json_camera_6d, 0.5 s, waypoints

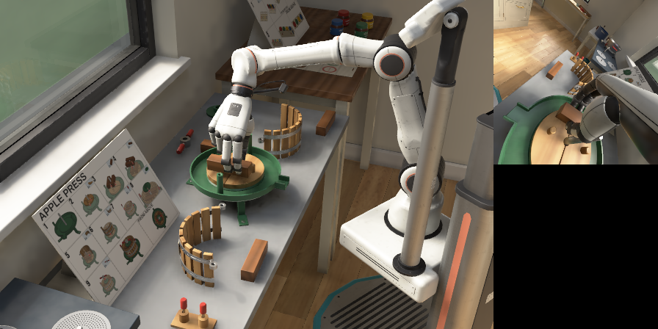R -25 -4 1809, -2 83 55, -34 51 -79, 31, tips 22 41 176, 34 93 177, 9 93 178, -15 61 80, -31 59 72. Base. Camera 1148, 0 -83 -56
{"arm": {"position": [-0.025, -0.004, 1.809], "rotation": [0.940, 0.205, -0.274, -0.342, 0.512, -0.788], "gripper": 0.031, "thumb": [0.022, 0.041, 0.176], "index": [0.034, 0.093, 0.177], "middle": [0.009, 0.093, 0.178], "ring": [-0.015, 0.061, 0.080], "little": [-0.031, 0.059, 0.072]}, "base": [0.000, 0.000, 0.000]}

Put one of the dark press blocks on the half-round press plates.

{"arm": {"position": [-0.024, -0.001, 1.818], "rotation": [0.941, 0.213, -0.261, -0.335, 0.509, -0.793], "gripper": 0.017, "thumb": [0.023, 0.053, 0.173], "index": [0.033, 0.088, 0.176], "middle": [0.008, 0.085, 0.174], "ring": [-0.015, 0.062, 0.079], "little": [-0.030, 0.059, 0.073]}, "base": [0.000, 0.000, 0.000]}
